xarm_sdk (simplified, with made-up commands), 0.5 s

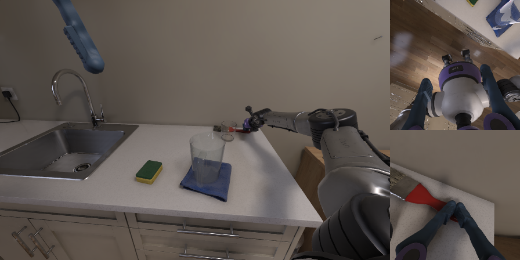R 552 -829 31, 63 -46 -63, -59 -81 0, 0. L 306 -31 417, 0 0 -100, 0 -100 0, 100. Camera 110 -59 421, 69 -58 -44, -64 -77 0
right.set_servo_cartesian([552.3, -829.4, 30.9, -179.9, -50.8, -36.3])
right.set_gripper_position(0)
left.set_servo_cartesian([306.1, -31.1, 416.5, 179.8, 0.0, 0.1])
left.set_gripper_position(850)

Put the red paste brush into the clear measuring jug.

right.set_servo_cartesian([525.6, -827.0, 30.1, -180.2, -46.0, -42.6])
left.set_servo_cartesian([306.6, -31.6, 416.4, 179.8, 0.0, 0.1])
